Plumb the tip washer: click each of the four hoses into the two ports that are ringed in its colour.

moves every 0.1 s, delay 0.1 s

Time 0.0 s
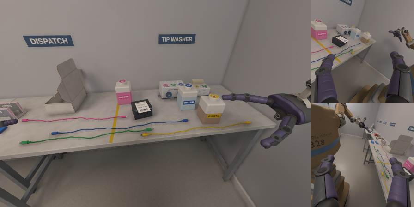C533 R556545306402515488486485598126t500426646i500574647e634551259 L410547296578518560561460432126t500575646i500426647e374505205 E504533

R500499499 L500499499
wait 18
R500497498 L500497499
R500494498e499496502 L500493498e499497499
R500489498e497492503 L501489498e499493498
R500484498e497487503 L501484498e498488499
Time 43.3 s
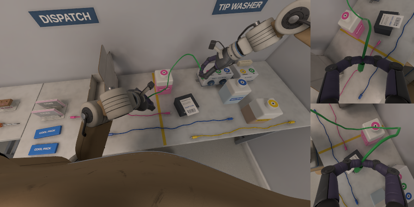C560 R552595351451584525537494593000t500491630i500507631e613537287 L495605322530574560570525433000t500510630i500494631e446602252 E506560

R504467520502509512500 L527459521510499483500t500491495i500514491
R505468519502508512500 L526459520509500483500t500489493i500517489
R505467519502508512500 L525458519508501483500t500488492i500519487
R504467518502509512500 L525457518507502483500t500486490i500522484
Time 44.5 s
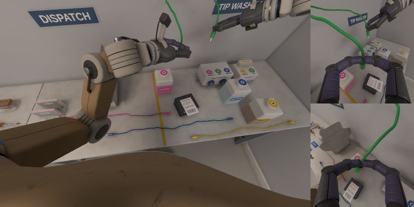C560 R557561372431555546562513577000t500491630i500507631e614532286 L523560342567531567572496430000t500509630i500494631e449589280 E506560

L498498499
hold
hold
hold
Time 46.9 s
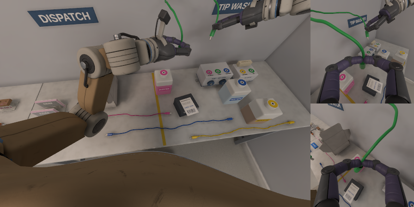C560 R557560372431555547563513577000t500491630i500507631e616532286 L523559343568530567571496430000t500509630i500494631e449587284 E506560

B507463505
B508456506
B510448508
B511443508
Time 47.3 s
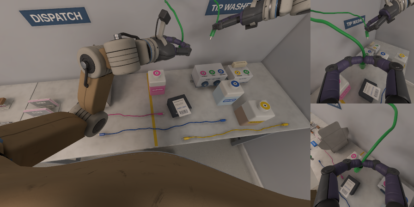C560 R557561372431555547563513577000t500491630i500507631e615532286 L523559343568530567571496430000t500509630i500494631e447587284 E506560

B511438509
B512433509
B513431510
B514429510
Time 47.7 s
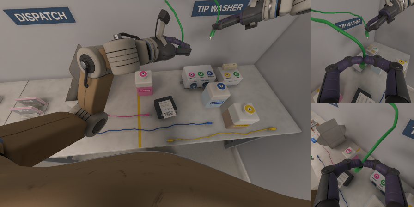C560 R557561372431555547563513577000t500491630i500507631e614532286 L523559343568530567571496430000t500509630i500494631e447587284 E506560

B513430510
B513429510
B513431509
B512435509
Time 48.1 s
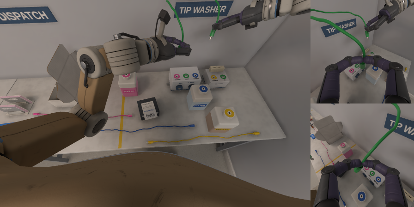C560 R557561372431555547563513577000t500491630i500507631e614532286 L523559343568530567571496430000t500509630i500494631e446587284 E506560

B511439509
B510445508
B509449507
R499499498500501500500 B508458506
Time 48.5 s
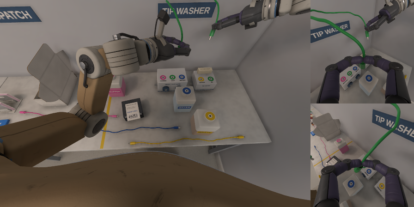C560 R556561372431555547563513577000t500491630i500507631e613532286 L522559343568530567571496430000t500509630i500494631e446587284 E506560

B507465505
B505473503
B503482502
B501491501
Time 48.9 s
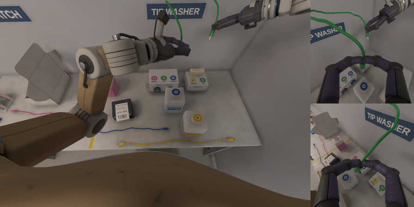C561 R556561372431555547563513576000t500491630i500507631e613532286 L522559343568530567571496430000t500509630i500494631e445587284 E506560

R497498497
hold
hold
hold
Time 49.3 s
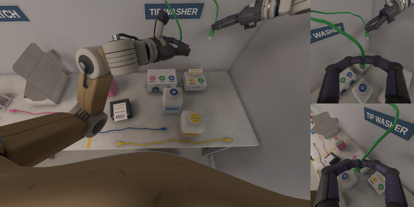C560 R556560372431555547563513576000t500491630i500507631e614532286 L522559343568530567571496430000t500509630i500494631e446587284 E506560

hold
hold
hold
hold
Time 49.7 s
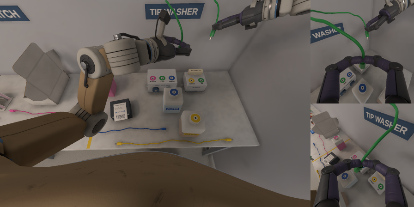C560 R557561372431555547563513576000t500491630i500507631e614532286 L523559343568530567571497430000t500509630i500494631e446587284 E506560

R498498498
R499499498
R499504498e495508504 L499503499e499504502
R499511498e492518505 L499510499e499511502
